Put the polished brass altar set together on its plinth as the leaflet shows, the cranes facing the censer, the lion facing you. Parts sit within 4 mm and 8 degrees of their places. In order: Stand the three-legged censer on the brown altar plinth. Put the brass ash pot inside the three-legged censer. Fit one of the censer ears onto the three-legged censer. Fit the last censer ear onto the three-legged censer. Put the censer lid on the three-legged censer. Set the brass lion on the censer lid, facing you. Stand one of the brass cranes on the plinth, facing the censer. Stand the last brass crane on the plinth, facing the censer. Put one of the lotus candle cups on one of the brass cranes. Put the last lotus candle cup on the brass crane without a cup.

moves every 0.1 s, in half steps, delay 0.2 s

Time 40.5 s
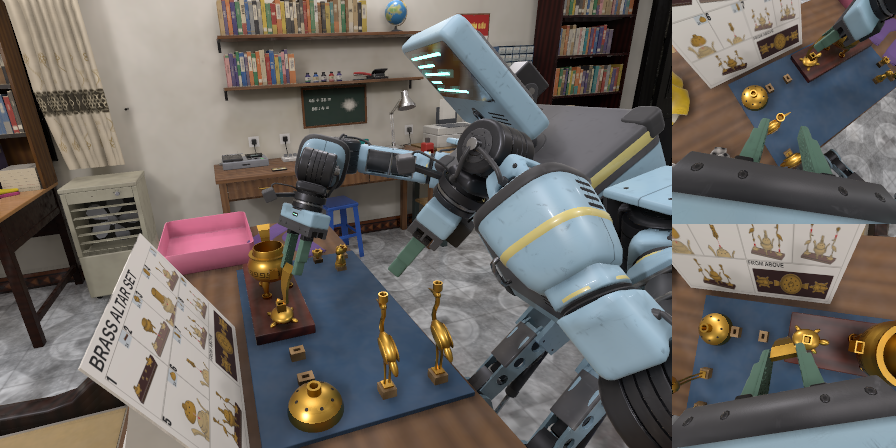C520 R473593435469592478442500581033e503549524 L521569391449582527547500588040e573572319

R491484520500558500500
R489484520500558500500
R489482522500558500500
R489484522500558500500
R487486522500558500500
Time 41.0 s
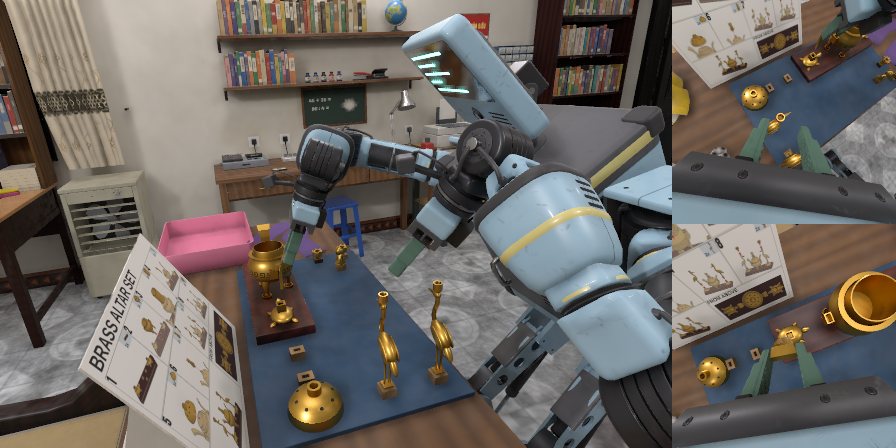C520 R470589441462592498493499600033e503544518 L521570391449582527547500588040e573572319

R485486522500558498500
R485486522500558498500
R485486524500558500500e507474474
R485486524500558500500e511466478
R483486525500558500500e511468476
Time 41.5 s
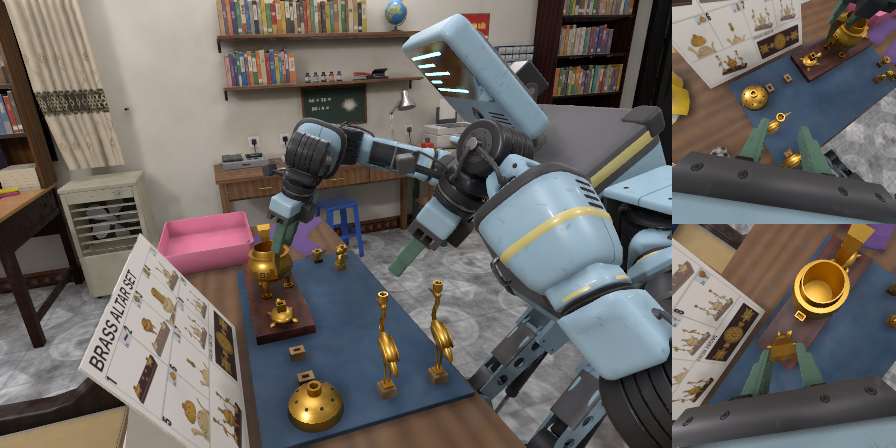C520 R467585447467593518547499588033e503541512 L521570391449582527547500588040e573572319

R481490525500558500500e511474478
R481496525500556500500e505490478
R483500523500552500500e503494478
R487512520500542500500e503494484
R490516512500530502500e502498490
